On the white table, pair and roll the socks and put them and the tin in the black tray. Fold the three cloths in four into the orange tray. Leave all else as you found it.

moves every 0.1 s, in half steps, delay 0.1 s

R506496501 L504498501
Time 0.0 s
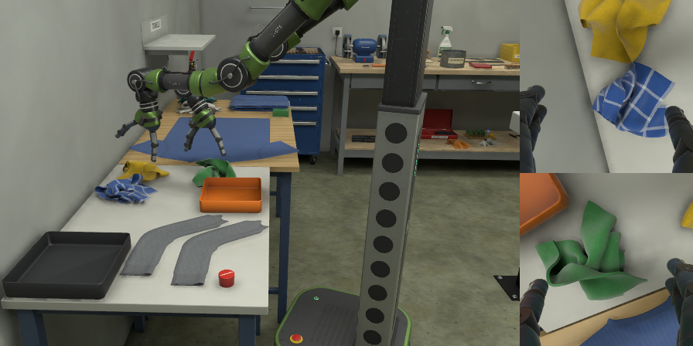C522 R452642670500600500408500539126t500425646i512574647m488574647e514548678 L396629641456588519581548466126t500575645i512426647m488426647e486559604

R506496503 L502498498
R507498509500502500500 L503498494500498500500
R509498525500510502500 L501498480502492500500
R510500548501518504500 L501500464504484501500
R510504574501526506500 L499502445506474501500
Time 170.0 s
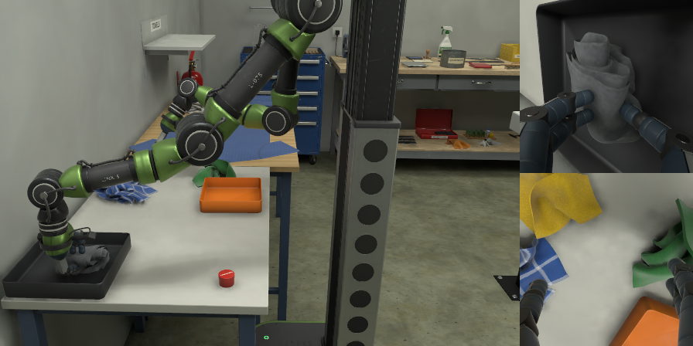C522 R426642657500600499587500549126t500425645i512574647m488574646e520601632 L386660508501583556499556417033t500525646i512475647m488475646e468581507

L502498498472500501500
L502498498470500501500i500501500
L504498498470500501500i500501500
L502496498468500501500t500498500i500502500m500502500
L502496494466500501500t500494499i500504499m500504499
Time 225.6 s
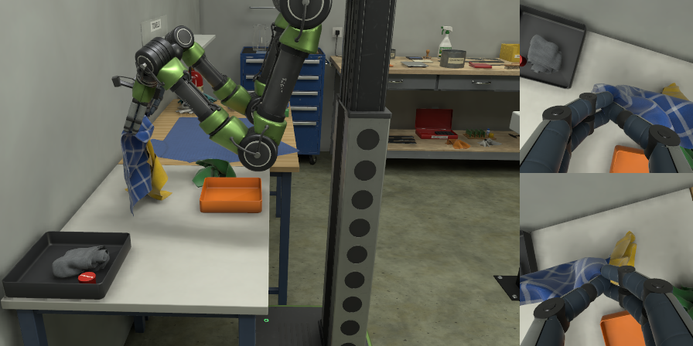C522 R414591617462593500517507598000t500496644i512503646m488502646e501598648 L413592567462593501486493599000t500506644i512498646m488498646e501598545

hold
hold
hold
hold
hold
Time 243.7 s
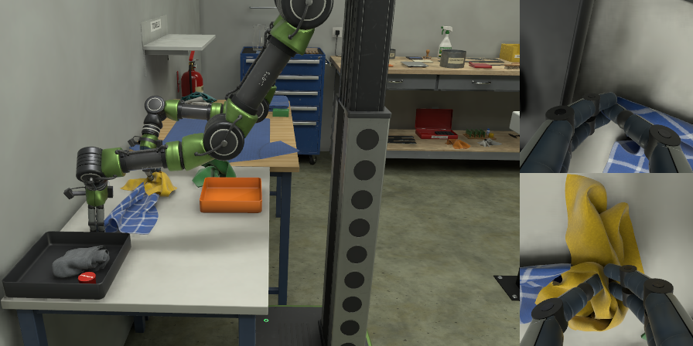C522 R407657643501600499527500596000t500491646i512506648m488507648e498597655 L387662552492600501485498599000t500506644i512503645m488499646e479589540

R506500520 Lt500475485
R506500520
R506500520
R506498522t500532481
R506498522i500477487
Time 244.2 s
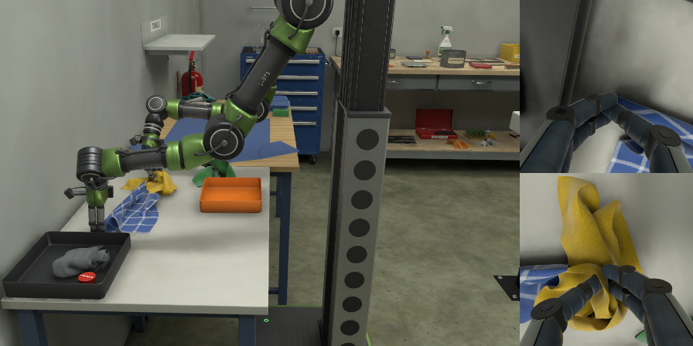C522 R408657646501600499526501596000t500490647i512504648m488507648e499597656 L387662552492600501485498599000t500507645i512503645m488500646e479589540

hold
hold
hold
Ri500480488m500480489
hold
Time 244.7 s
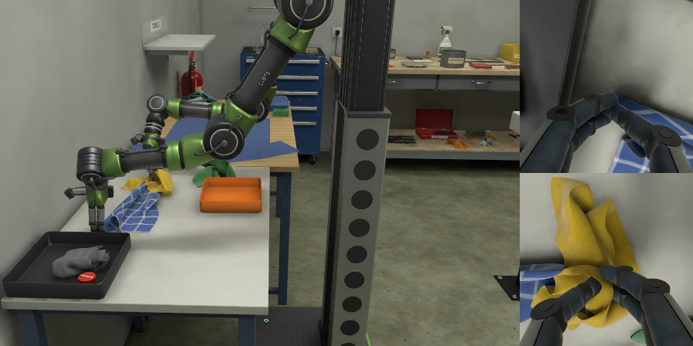C522 R408657647501600499526501596000t500490647i512502647m488503646e499597656 L387662552492600501485498599000t500507645i512503644m488500646e479589540

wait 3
R498498484
R491500460
R487500442
R487500436
R491498454
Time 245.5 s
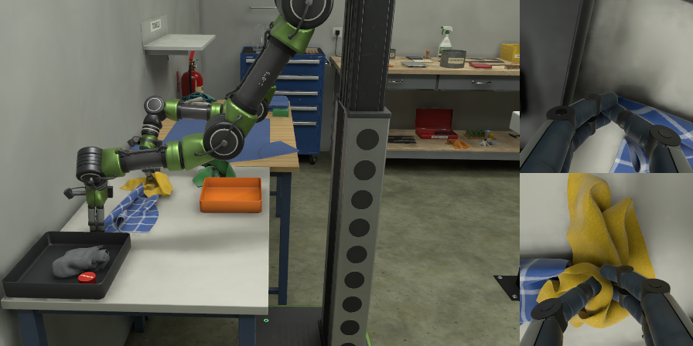C522 R406657639501600500527500596000t500491646i512502647m488502646e497597654 L387662552492600500484498599000t500506644i512503645m488500646e479589540

R500498490
R520496582
R539496659
R539498651
R528500595
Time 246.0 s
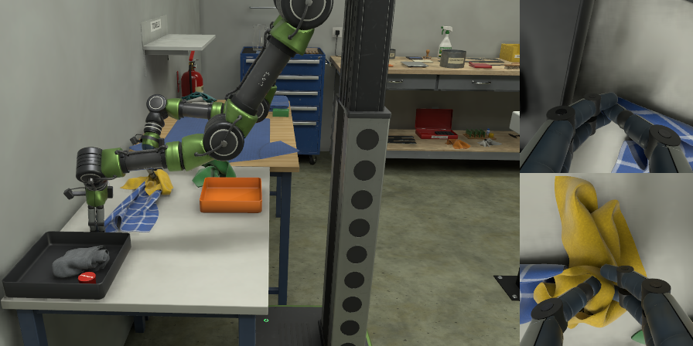C522 R409657651500600499527501596000t500489647i512501646m488502646e499597656 L387662552492600501485498599000t500508645i512504644m488500646e479589540

R513500544 Lm500516490
hold
hold
Lt500491496i500501498m500502498
hold
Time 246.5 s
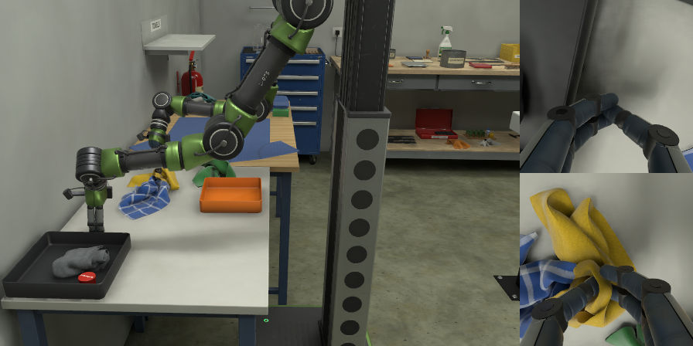C522 R411657659501600500527500596000t500491646i512502646m488502646e500597659 L386662551491600500484499599000t500504644i512504644m488502645e479589540

Lt500488494i500504497m500506496
Lt500481489i500512494m500513493
Lt500484491i500509495m500510494
Lt500491495i500504498m500505497
Lt500498498i500499500m500500499
R500498498 Lt500502500i500495501m500497501
Lt500502500i500496501m500497501
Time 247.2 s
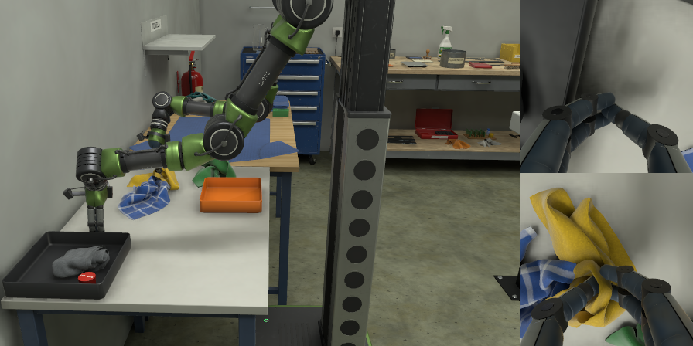C522 R411657659501600500527500596000t500491646i512502646m488502646e500597659 L387662551491600500484499599000t500504644i512500645m488499645e479589540

hold
Lt500501500
hold
Lt500501500i500497501
hold
L502494500t500505501i500493503m500495502
L504490502500500498500t500518502i500480504m500481503
L506474508500500496500t500531502i500472503m500473503
L508454514500500490500t500530501i500472501m500472501
L510440526500500488500t500521499i500476499m500476499
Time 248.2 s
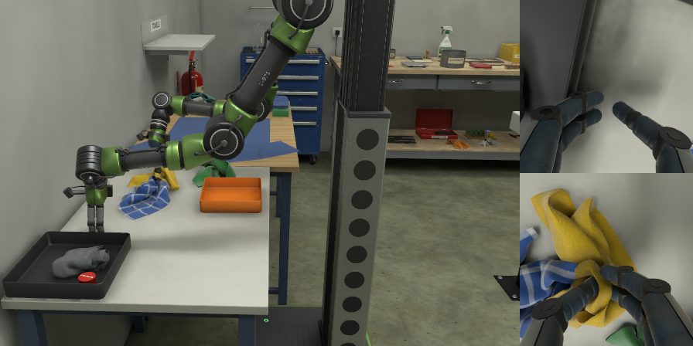C522 R411657659501600500527500596000t500491646i512502646m488502646e500597659 L387661552492600500484499599019t500521646i512485648m488484648e479589540

L513436540502502488500t500510499i500480498
L517448558502502490500i500491499m500492499
L521466576500504494500t500501500
L524482588i500501500
L526490596500504500500t500499500
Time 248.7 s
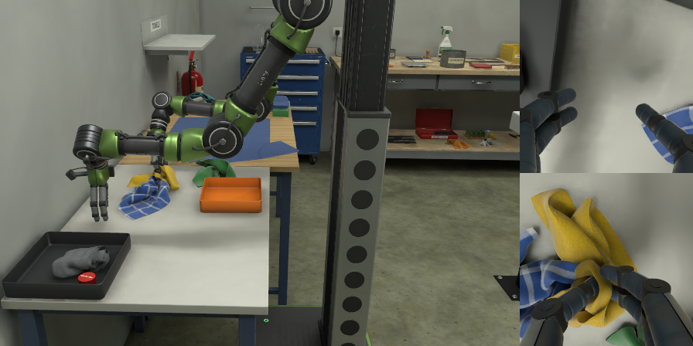C522 R411657659501600500527500596000t500491646i512502646m488502646e500597659 L390650561500600500485500599065t500541645i512459647m488460647e479589543

L524492596502504500500
L526494596502504500500i500501500m500501500
L526494596500504500500i500501500
L526494596500504500500
L524494598500506500500
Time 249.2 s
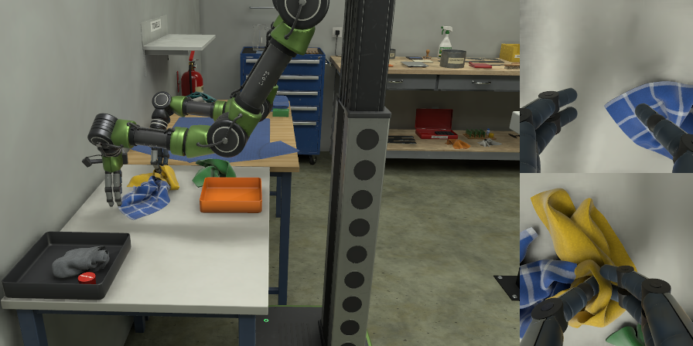C522 R411657659501600500527500596000t500491646i512502646m488502646e500597659 L394648581500600500488500599063t500541645i512460647m488460647e482590550

L524494598
L524494596502504500500
L524494596502504500500
L522500596502506500500
L520508596500508500500
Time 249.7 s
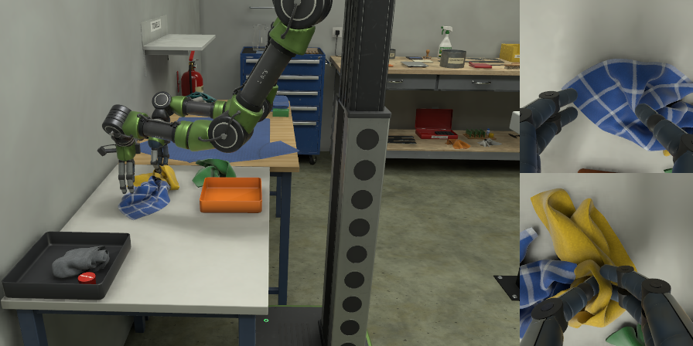C522 R411657659501600500527500596000t500491646i512502646m488502646e500597659 L399647604500600500492500600063t500541645i512460647m488461647e482589559

L516514592500508500500
L512518586500508502500
L509516568502506500500
L505512546
L502506526502502500500
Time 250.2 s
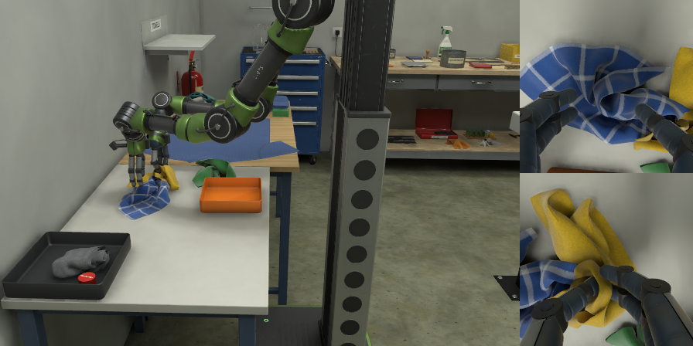C522 R411657659501600500527500596000t500491646i512502646m488502646e500597659 L402650621500600500497500600063t500541645i512460647m488461647e480586566

hold
hold
hold
hold
L504502498
L504510500
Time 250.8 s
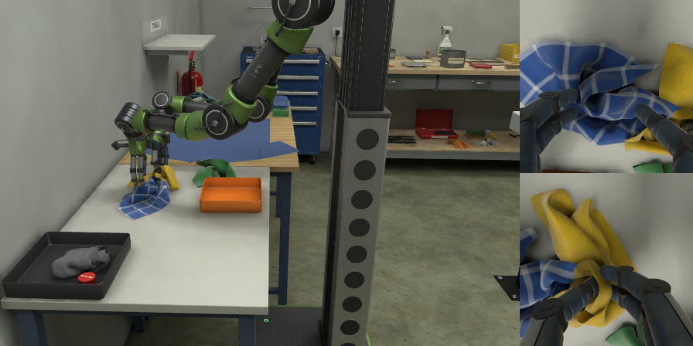C522 R411657659501600500527500596000t500491646i512502646m488502646e500597659 L402651625500600500498500600063t500541645i512460647m488461647e478585568

L506520502
L506530502
L508536504500500502500
L508538504
L508538504
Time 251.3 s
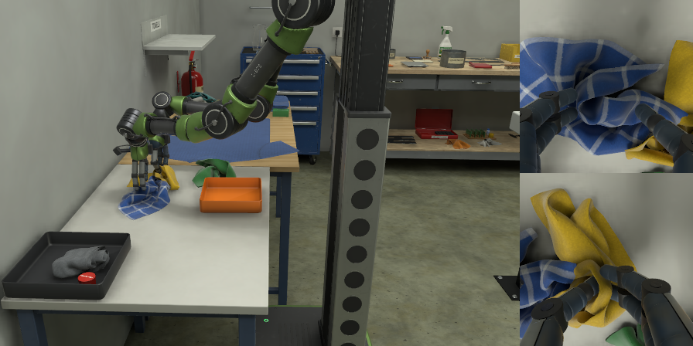C522 R411657659501600500527500596000t500491646i512502646m488502646e500597659 L403657626500600500498500600063t500541645i512460647m488461647e478584568

L508536504
L506528502
L504520502
L504512500
hold
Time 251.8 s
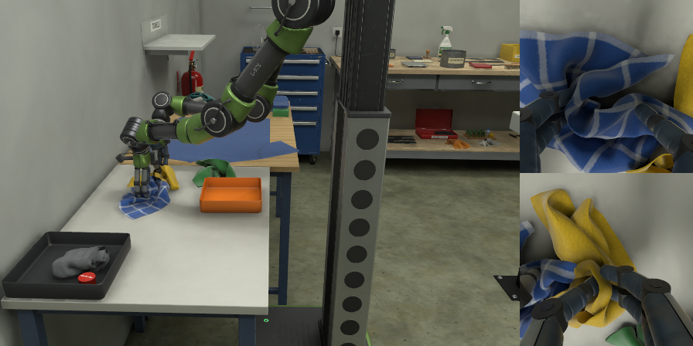C522 R411657659501600500527500596000t500491646i512502646m488502646e500597659 L404664627500600500498500600063t500541645i512460647m488461647e477583570

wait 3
Lm500500499
hold
L502498496i500501500
hold
hold
Lm500500501
